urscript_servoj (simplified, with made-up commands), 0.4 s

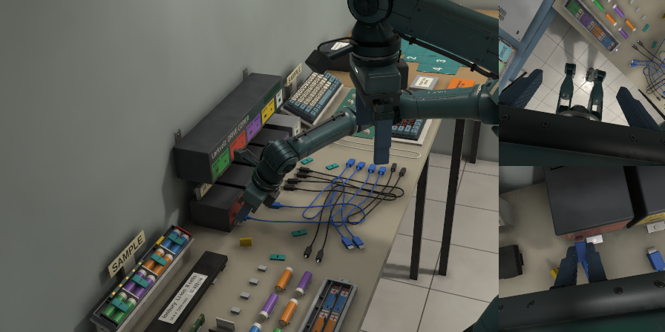R joints 74 37 -81 69 51 -71 65, 659 -307 49, 45 -24 -86, -47 -89 0, 15. L joints 148 10 -126 59 -32 105 -142, 454 102 466, 0 0 -100, 0 -100 0, 110. Torso joints 327. Base. Camera 650 893 915, -1 -85 -52, -100 6 -7
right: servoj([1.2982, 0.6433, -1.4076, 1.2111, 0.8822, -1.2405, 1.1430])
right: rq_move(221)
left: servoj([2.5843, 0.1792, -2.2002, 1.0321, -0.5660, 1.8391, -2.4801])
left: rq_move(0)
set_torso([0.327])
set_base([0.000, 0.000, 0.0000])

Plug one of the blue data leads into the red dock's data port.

right: servoj([1.2986, 0.6209, -1.4012, 1.1424, 0.8851, -1.2082, 1.1064])
right: rq_move(255)
left: servoj([2.5788, 0.1743, -2.2008, 1.0231, -0.5666, 1.8413, -2.4828])
set_base([0.000, 0.000, -0.0001])
